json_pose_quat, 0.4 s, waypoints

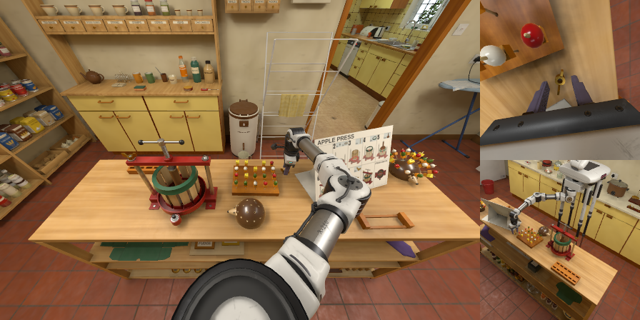R 839 -246 30, 0 0 -100, 99 -15 0, 44. Base. Head 0 44. Camera 252 0 667, 72 0 -69, 0 -100 0
{"arm": {"position": [0.839, -0.246, 0.030], "rotation": [0.002, -0.758, -0.652, -0.001], "gripper": 0.044}, "base": [0.000, 0.000, 0.000], "head": [0.000, 0.768]}

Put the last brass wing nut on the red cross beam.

{"arm": {"position": [0.839, -0.246, 0.015], "rotation": [0.001, -0.757, -0.654, -0.001]}}
